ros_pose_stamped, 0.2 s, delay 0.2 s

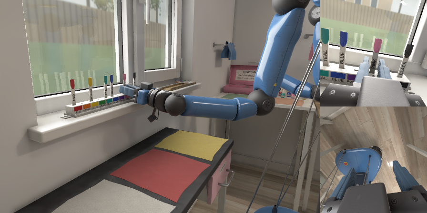R 333 -248 846, 1 5 -100, 6 -100 -5, 87. L 508 604 1032, 94 29 17, 29 -96 0, 23. Base. Camera -218 1093 1163, 71 -66 -23, -68 -73 0
right_pose: {position: {x: 0.3326, y: -0.2478, z: 0.8455}, orientation: {x: -0.999, y: -0.030, z: -0.004, w: 0.025}}
right_gripper: {position: 0.0870}
left_pose: {position: {x: 0.5085, y: 0.6036, z: 1.0320}, orientation: {x: -0.636, y: -0.096, z: -0.757, w: 0.113}}
left_gripper: {position: 0.0232}
base: {forward: 0.0000, left: 0.0000, turn_left: 0.000}

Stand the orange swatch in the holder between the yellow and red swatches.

right_pose: {position: {x: 0.3323, y: -0.2479, z: 0.8454}, orientation: {x: -0.999, y: -0.030, z: -0.004, w: 0.025}}
left_pose: {position: {x: 0.4931, y: 0.5988, z: 1.0369}, orientation: {x: -0.641, y: -0.095, z: -0.753, w: 0.113}}
base: {forward: 0.0000, left: -0.0001, turn_left: 0.000}
